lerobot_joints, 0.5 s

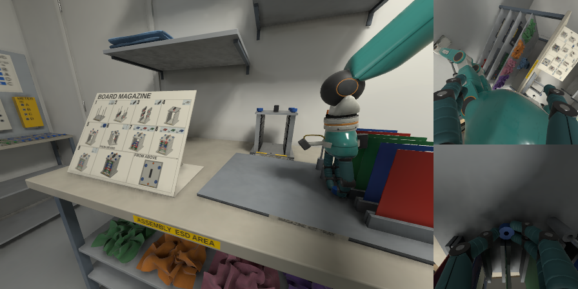R joints 36 124 -70 130 95 -51 88, 175 -503 27, -16 -6 -99, 38 -92 0, 16, tips 0 -18 145, 12 15 146, -12 15 147. L joints -53 30 52 131 -61 87 -59, 94 362 85, 40 -71 -58, 61 -27 75, 126, tips 0 75 145, 12 -74 147, -12 -74 147. Torso joints 478. Base. Head -46 16. Camera 173 -67 230, 67 -69 -28, -72 -70 0
{"right_j1.pos": 36.3, "right_j2.pos": 124.2, "right_j3.pos": -69.7, "right_j4.pos": 129.8, "right_j5.pos": 94.8, "right_j6.pos": -50.9, "right_j7.pos": 87.6, "right_grip.pos": 13, "right_thumb_x.pos": 0.0, "right_thumb_y.pos": -17.7, "right_thumb_z.pos": 145.0, "right_index_x.pos": 11.5, "right_index_y.pos": 15.2, "right_index_z.pos": 146.1, "right_middle_x.pos": -11.5, "right_middle_y.pos": 15.5, "right_middle_z.pos": 146.6, "left_j1.pos": -53.0, "left_j2.pos": 30.3, "left_j3.pos": 52.1, "left_j4.pos": 131.4, "left_j5.pos": -60.6, "left_j6.pos": 86.8, "left_j7.pos": -59.0, "left_grip.pos": 100, "left_thumb_x.pos": 0.0, "left_thumb_y.pos": 75.1, "left_thumb_z.pos": 145.4, "left_index_x.pos": 11.5, "left_index_y.pos": -74.0, "left_index_z.pos": 146.5, "left_middle_x.pos": -11.5, "left_middle_y.pos": -74.1, "left_middle_z.pos": 146.5, "t1.pos": 478.4, "forward.pos": 0.0, "left.pos": 0.0, "turn_left.pos": 0.0, "pan.pos": -45.9, "tilt.pos": 16.1}

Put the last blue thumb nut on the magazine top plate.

{"right_j1.pos": 39.8, "right_j2.pos": 128.2, "right_j3.pos": -67.1, "right_j4.pos": 130.9, "right_j5.pos": 100.3, "right_j6.pos": -55.5, "right_j7.pos": 82.6, "right_grip.pos": 1, "right_thumb_x.pos": 0.0, "right_thumb_y.pos": -4.1, "right_thumb_z.pos": 139.6, "right_index_x.pos": 11.5, "right_index_y.pos": 4.6, "right_index_z.pos": 142.4, "right_middle_x.pos": -11.5, "right_middle_y.pos": 2.8, "right_middle_z.pos": 141.7, "left_j1.pos": -53.0, "left_j2.pos": 30.3, "left_j3.pos": 52.1, "left_j4.pos": 131.4, "left_j5.pos": -60.7, "left_j6.pos": 86.8, "left_j7.pos": -59.0, "left_grip.pos": 100, "left_thumb_x.pos": 0.0, "left_thumb_y.pos": 75.1, "left_thumb_z.pos": 145.4, "left_index_x.pos": 11.5, "left_index_y.pos": -74.0, "left_index_z.pos": 146.5, "left_middle_x.pos": -11.5, "left_middle_y.pos": -74.0, "left_middle_z.pos": 146.5, "t1.pos": 478.7, "forward.pos": 0.2, "left.pos": -0.2, "turn_left.pos": 0.0, "pan.pos": -45.9, "tilt.pos": 16.1}
